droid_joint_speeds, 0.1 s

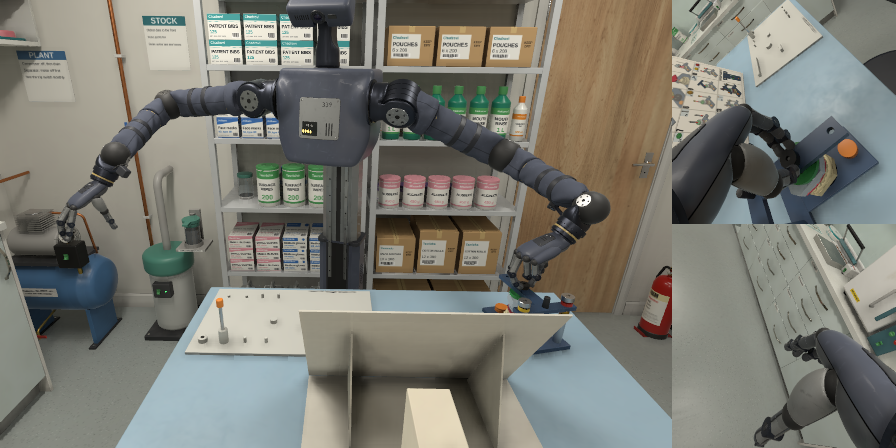R joints -5 86 -17 101 -131 43 -124, 475 -540 185, 0 0 -100, 91 -42 0, 96, tips 15 -12 123, 21 106 124, 4 106 125, -13 107 122, -28 104 102. L joints -36 59 38 75 104 -89 -102, 266 592 135, -1 0 -100, -40 92 0, 17, tips 16 -31 124, 24 -63 125, 6 -63 125, -10 -43 56, -22 -41 51. Torso joints 921. Base. Camera 1217 436 615, -88 -30 -37, -33 94 1

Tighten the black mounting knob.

[-0.02, 0.02, 0.00, 0.00, 0.00, -0.02, 0.02, 0.00, 0.000, 0.000, 0.000, 0.000, 0.000, 0.000, 0.000, 0.000, 0.000, 0.000, 0.000, 0.000, 0.000, 0.000, 0.000, 0.06, 0.07, -0.10, -0.06, 0.02, -0.12, -0.22, 0.98, 0.000, 0.000, 0.000, 0.000, 0.000, 0.000, 0.000, 0.000, 0.000, 0.000, 0.000, 0.000, 0.000, 0.000, 0.000, 0.000, 0.000, 0.000, 0.00]
